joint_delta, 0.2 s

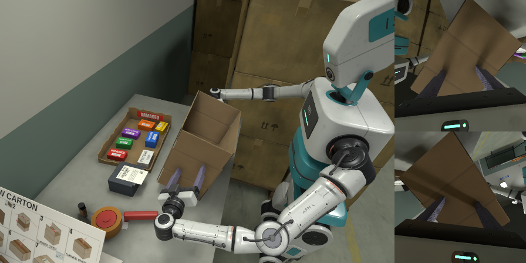R joints 46 39 -48 61 143 -79 -67, 523 -121 205, -3 100 -9, -87 1 49, 95. L joints 48 41 -46 50 144 -92 -71, 522 192 207, -5 -100 -8, 88 -1 -48, 95. Torso joints 398. Base. Camera 420 826 911, 12 -77 -62, -97 -23 10

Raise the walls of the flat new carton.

R486472504464505489593501 L486482501469508495594500 B500500500
